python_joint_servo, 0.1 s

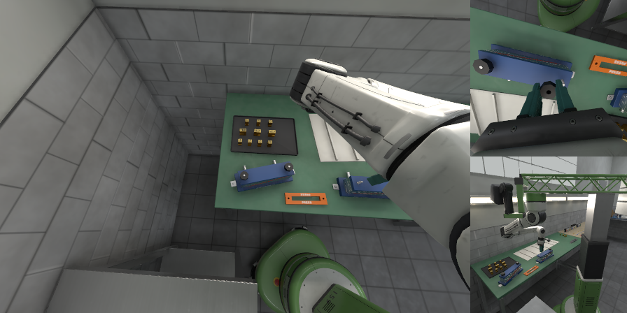R joints 25 65 108 119 -60 -88 -132, 318 -315 972, 0 0 -100, 29 96 -1, 29. Torso joints 593. Base. Head -37 66. Camera 490 159 1491, 33 -25 -91, -60 -80 0
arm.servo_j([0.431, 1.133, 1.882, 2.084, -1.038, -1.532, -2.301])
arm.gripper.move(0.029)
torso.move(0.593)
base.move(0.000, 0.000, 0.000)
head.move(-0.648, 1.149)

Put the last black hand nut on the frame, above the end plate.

arm.servo_j([0.302, 1.118, 1.911, 2.141, -1.013, -1.558, -2.451])
arm.gripper.move(0.020)
